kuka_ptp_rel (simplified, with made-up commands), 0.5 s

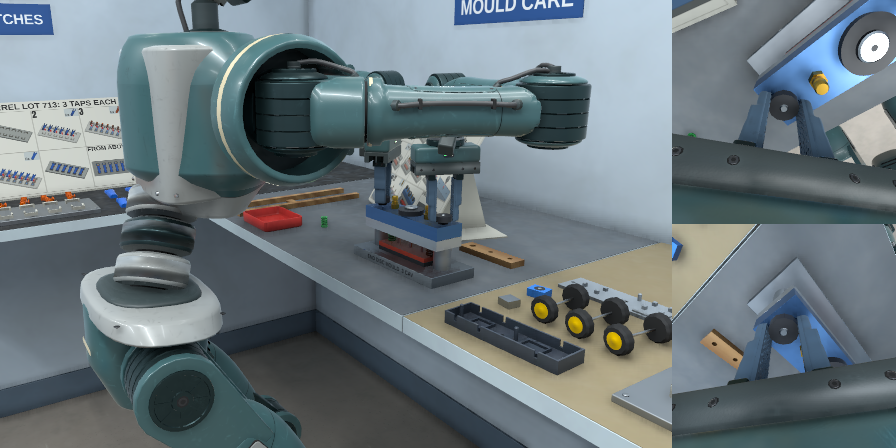R joints 89 32 -89 110 -91 91 14, 407 -90 900, 0 0 -100, -90 44 0, 28. L joints 93 32 -93 110 -88 88 29, 403 87 901, -1 1 -100, -76 -65 0, 28. Torso joints 332. Base. Camera -300 -906 1178, 49 83 -27, 86 -52 -2

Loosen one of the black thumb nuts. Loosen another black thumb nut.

R: PTP_REL {A1 0.13, A2 -0.05, A3 -0.41, A4 -0.08, A5 -0.03, A6 -0.49, A7 -55.02}
R: GRIP(0.5)
L: PTP_REL {A1 0.96, A2 0.02, A3 -1.35, A4 0.23, A5 0.44, A6 -1.21, A7 57.56}
L: GRIP(0.0)
SET_torso({t1 1.5})
